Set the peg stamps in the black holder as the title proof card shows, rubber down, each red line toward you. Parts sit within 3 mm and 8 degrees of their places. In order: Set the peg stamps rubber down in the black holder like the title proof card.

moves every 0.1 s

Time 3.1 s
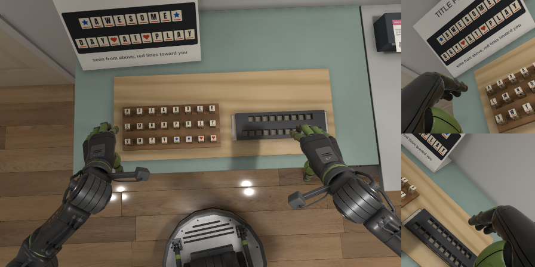C581 R561692265500600501479500598096t515488623i521606624m504606625r487607622l472604602e623650190 L444705269501600500521499402096t515512623i521394624m504394625r487393622l472396602e400691197

R500499499 L500499499
B503504500
B511514500
B520526500
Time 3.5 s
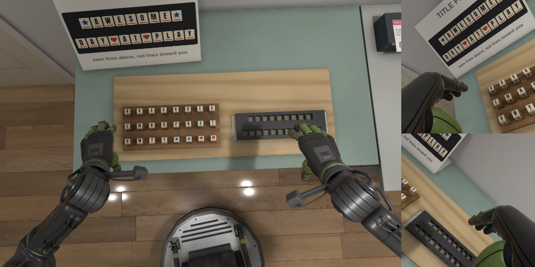C581 R558691266499600501479499598096t515488623i521606624m504606625r487607622l472604602e621650191 L442704270500600500520500402096t515512623i521394624m504394625r487393622l472396602e398691199

B528535500
B532540501
B532540501
B527534500
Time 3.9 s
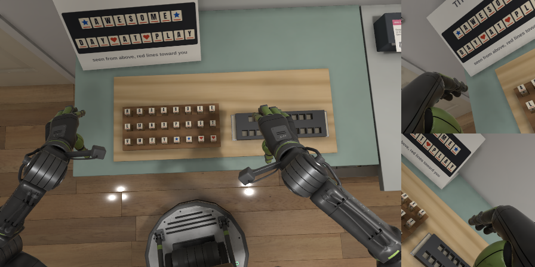C581 R535692278501600500479500598096t515488623i521606624m504606625r487607622l472604602e601650201 L419705281501600499521499402096t515512623i521394624m504394625r487393622l472396602e378691208

B518523500
B509511500
hold
hold
